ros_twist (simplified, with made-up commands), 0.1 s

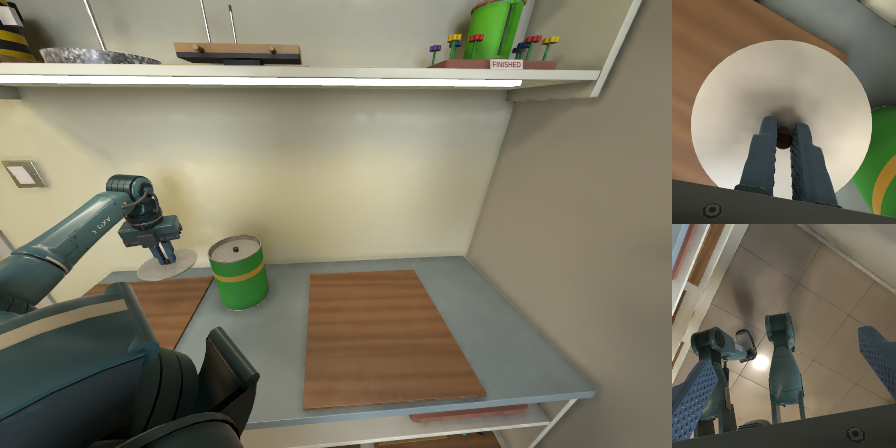R 361 -208 302, 0 0 -100, 0 -100 0, 110. L 176 736 151, 7 13 -99, 89 -46 0, 12. Base. Head 41 27. Camera 98 60 512, 67 58 -45, 66 -76 0

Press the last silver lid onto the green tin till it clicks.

right_twist: {linear: {x: 0.000, y: 0.000, z: 0.000}, angular: {x: 0.00, y: 0.00, z: 0.00}}
right_gripper: {position: 0.110}
left_twist: {linear: {x: 0.062, y: -0.110, z: 0.184}, angular: {x: -0.02, y: 0.02, z: -0.22}}
left_gripper: {position: 0.000}
cmd_vel: {linear: {x: 0.000, y: 0.000}, angular: {z: 0.00}}
head: {pan: 0.00, tilt: 0.00}
